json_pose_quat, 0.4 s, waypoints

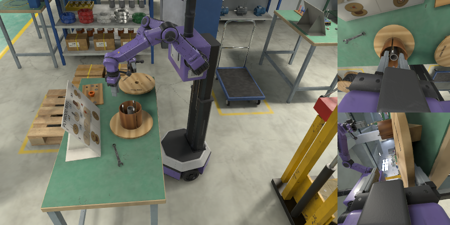R 368 -269 924, 4 100 -5, 0 -5 -100, 88. L 572 213 1114, 0 0 -100, -44 -90 0, 28. Base. Camera 656 1408 1981, -25 -71 -66, -95 30 3
{"right": {"position": [0.368, -0.269, 0.924], "rotation": [0.688, -0.725, 0.014, -0.014], "gripper": 0.088}, "left": {"position": [0.572, 0.213, 1.114], "rotation": [0.002, -0.974, 0.225, -0.001], "gripper": 0.028}, "base": [0.000, 0.000, 0.000]}

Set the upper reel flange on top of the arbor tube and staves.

{"right": {"position": [0.368, -0.269, 0.923], "gripper": 0.004}, "left": {"position": [0.573, 0.213, 1.114]}}
